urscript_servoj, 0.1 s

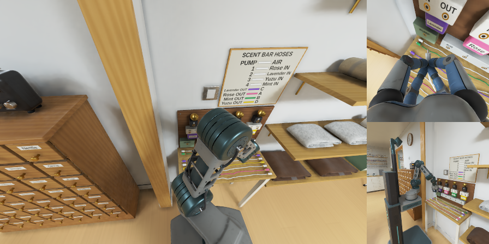R joints -40 107 9 138 -44 29 62, 471 -22 186, 53 30 -79, -13 -89 -43, 4, tips 0 -13 156, 16 0 156, 0 10 158, -11 0 158. Torso joints 551. Base. Camera 24 154 811, 75 -8 -66, -11 -99 0
servoj([-0.7022, 1.8653, 0.1518, 2.4153, -0.7672, 0.5099, 1.0816])
rq_move(248)
set_thumb([0.000, -0.013, 0.156])
set_index([0.016, 0.000, 0.156])
set_middle([0.000, 0.010, 0.158])
set_ring([-0.011, 0.000, 0.158])
set_torso([0.551])
set_base([0.000, 0.000, 0.0000])

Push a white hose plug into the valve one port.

servoj([-0.7982, 2.0440, 0.2489, 2.4201, -0.7784, 0.3711, 1.0765])
rq_move(255)
set_thumb([0.000, 0.009, 0.142])
set_index([-0.017, 0.000, 0.133])
set_middle([0.000, -0.027, 0.130])
set_ring([0.025, 0.000, 0.130])
set_base([0.000, 0.000, -0.0004])
